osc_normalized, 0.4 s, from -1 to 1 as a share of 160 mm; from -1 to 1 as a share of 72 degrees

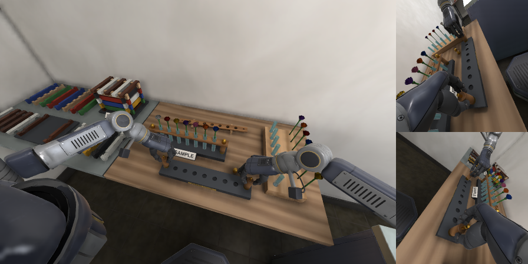R 416 -95 83, 0 -1 -100, 14 99 -1, 18, tips 15 30 124, 24 63 125, 7 65 125, -10 41 59, -21 40 53. L 417 257 83, -1 1 -100, -34 94 1, 17, tips 17 -31 125, 24 -63 125, 6 -64 126, -9 -41 58, -21 -41 52. Base. Camera 109 22 631, 66 19 -73, 27 -96 0

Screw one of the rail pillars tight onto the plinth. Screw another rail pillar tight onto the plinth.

[-0.006, 0.003, -0.006, -0.001, 0.003, -0.509, 0.93, 0.006, 0.011, -0.002, 0.000, 0.000, 0.000, 0.000, 0.000, 0.000, -0.002, 0.009, -0.014, -0.001, 0.004, -0.007, 0.003, 0.000, -0.004, -0.002, 0.000, -0.515, 0.94, 0.000, 0.000, 0.000, 0.000, 0.000, 0.000, 0.000, 0.000, 0.000, -0.006, -0.004, -0.004, -0.003, -0.003, -0.006, 0.000, 0.000, 0.000]
